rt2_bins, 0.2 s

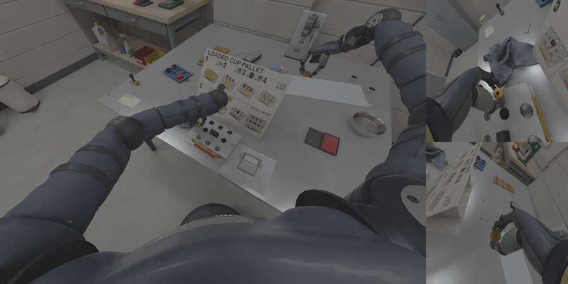R 601 -524 983, 0 0 -100, 90 43 0, 23, tips 14 28 124, 23 64 125, 6 67 125, -10 42 56, -22 41 51. L 565 -26 802, 0 0 -100, -51 -86 0, 23, tips 15 -28 124, 23 -66 124, 7 -66 125, -10 -40 64, -21 -39 58. Base. Camera 117 -15 1356, 50 -10 -86, -19 -98 0

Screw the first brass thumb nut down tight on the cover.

0 128 128 128 128 128 128 234 129 128 129 128 128 128 128 128 128 128 128 128 128 128 128 128 128 129 128 128 58 231 128 127 128 128 128 128 128 128 128 128 128 127 128 127 127 128 128 128
